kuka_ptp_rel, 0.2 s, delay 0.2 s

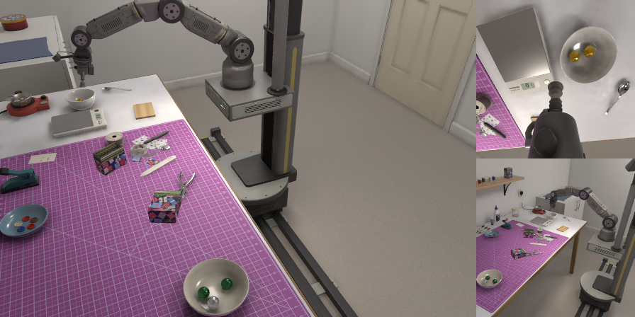R joints 3 48 -8 62 9 58 -11, 709 -78 119, 22 0 -98, -2 -100 0, 40. Torso joints 376. Base. Camera 724 1475 792, -33 -74 -59, -91 42 -1

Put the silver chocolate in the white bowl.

PTP_REL {A1 -4.60, A2 -2.54, A3 -0.20, A4 3.86, A5 -1.06, A6 0.43, A7 4.54}
